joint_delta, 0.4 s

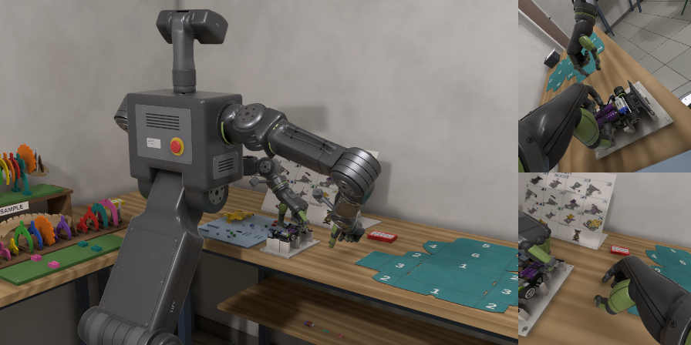R joints -49 75 2 121 -16 -12 114, 340 -309 47, 20 48 -86, 98 -13 15, 17, tips 15 24 124, 15 70 125, 7 44 74, -10 40 66, -21 39 60. L joints 50 8 -77 90 63 -58 -21, 353 -144 42, -1 -2 -100, 5 100 -2, 25, tips 16 -19 107, 17 -74 108, 6 -45 63, -11 -43 56, -22 -42 51. Torso joints 457. Base. Camera -1182 -1092 664, 80 56 -23, 57 -82 0

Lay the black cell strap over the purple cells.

Rt500500500i500500500m500499499r500500500l500500499 L500500500500500500500501t499501500i500499500m500500500r500500500l501501500 B500500500
